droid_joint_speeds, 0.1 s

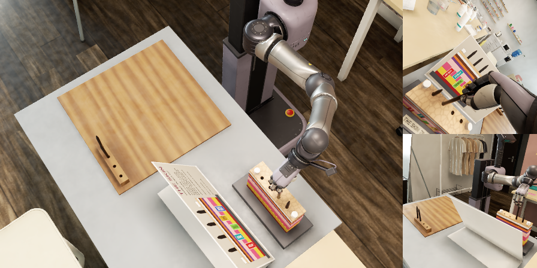R joints 92 -10 -120 69 81 -86 28, 529 -435 268, 0 0 -100, 1 -100 0, 2, tips 13 33 104, 18 48 106, 3 46 105, -11 41 102. Torso joints 734. Base. Camera 794 -878 1576, -37 24 -90, 58 81 -2

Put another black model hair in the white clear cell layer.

[-0.05, -0.06, 0.01, 0.08, 0.01, 0.02, 0.00, 1.00, 0.000, 0.000, 0.000, 0.000, 0.000, 0.000, 0.000, 0.000, 0.000, 0.000, 0.000, 0.000, 0.000, 0.000, 0.000, 0.00]
